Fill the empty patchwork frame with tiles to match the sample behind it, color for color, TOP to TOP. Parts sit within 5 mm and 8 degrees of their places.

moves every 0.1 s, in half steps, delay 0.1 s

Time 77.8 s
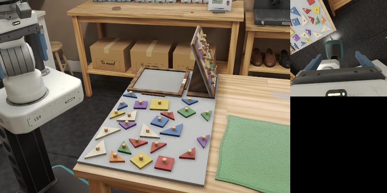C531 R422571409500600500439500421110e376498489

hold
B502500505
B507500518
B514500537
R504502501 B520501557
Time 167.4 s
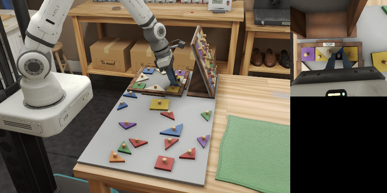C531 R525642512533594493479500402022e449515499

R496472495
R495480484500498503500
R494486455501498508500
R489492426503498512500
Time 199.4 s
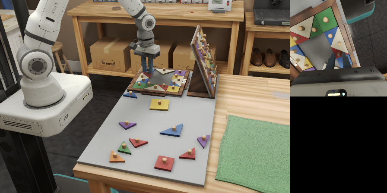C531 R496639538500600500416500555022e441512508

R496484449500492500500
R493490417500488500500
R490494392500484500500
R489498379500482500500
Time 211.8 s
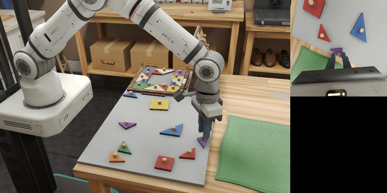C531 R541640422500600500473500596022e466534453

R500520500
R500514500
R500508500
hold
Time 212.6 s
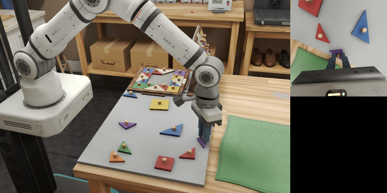C531 R541643422500600500473500596014e468536452

hold
hold
hold
R500478500
R500458500
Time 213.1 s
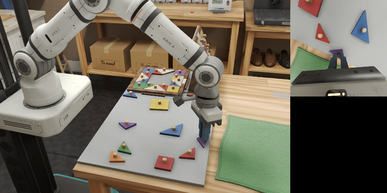C531 R541643423500600500473500596011e468536452

R496448505500496500500
R486454515500488500500
R470468540500472500500
R449480567500454500500
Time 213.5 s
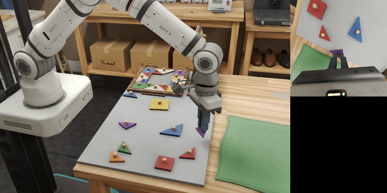C531 R539633425500600500466500594011e464531454

R436490590500440500500
R431496601500432500500
R430498608502428501500
R433498610500428503500
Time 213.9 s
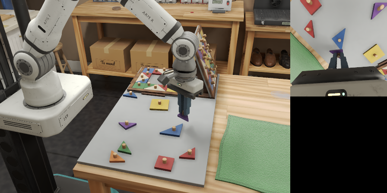C531 R526632444501600500428501570011e454519464

R439500612500430503500
R444500616502430501500
R452500619502428501500
R459500620502428501500
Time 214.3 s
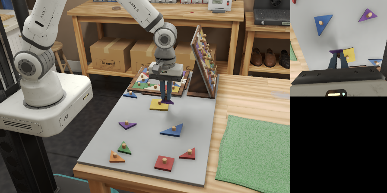C531 R513632468500600500403500524011e445511475

R469500623502428501500
R478500624502428501500
R491498627502428501500
R503500628502430501500
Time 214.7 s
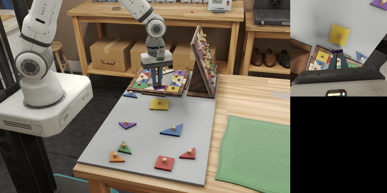C531 R506632495500600499405500470011e440508486

R521500627503430500500
R535500625503428500500
R549506618500430500500
R559512608500432500500
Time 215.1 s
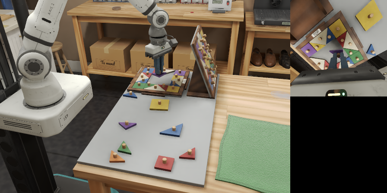C531 R510632521500600500433500426011e443511497

R559516588503442500500
R550516563503456500500
R533512535501474498500
R516508515500488500500
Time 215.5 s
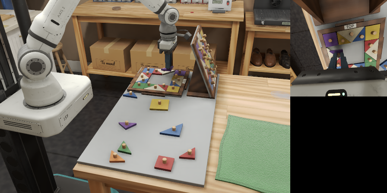C531 R521635538500600500466500406011e452519507

R505512506
R502516501
R502514501
R500508500
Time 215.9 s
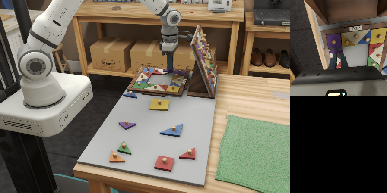C531 R522638539499600500469500405011e455522509

hold
hold
hold
R500508500
R500516500
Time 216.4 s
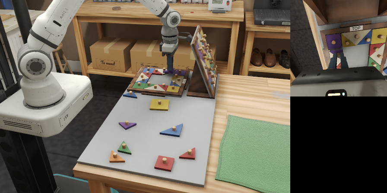C531 R522638539500600500469500405011e456522509

R502516501
R502510504
R500506503
R500504500
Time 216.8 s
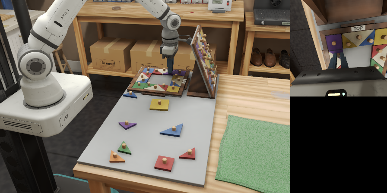C531 R522641540499600500469500405011e457524510

R500502500
hold
hold
R500500500500500500511
hold
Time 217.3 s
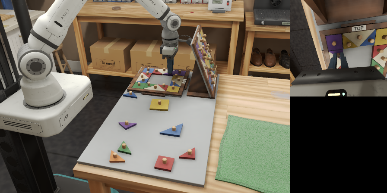C531 R523642540499600500469500405011e457524510

hold
hold
hold
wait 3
R500484500
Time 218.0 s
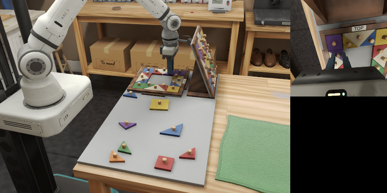C531 R523642540499600500469500405022e457524510

R498472499
R496470492501502498500
R495478481500506500500
R485484451500516500500
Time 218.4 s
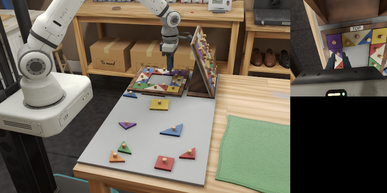C531 R522638539500600500468500405022e455522509

R475490418500526500500
R468494390500534500500
R469498376500538500500
R474500372500540500500
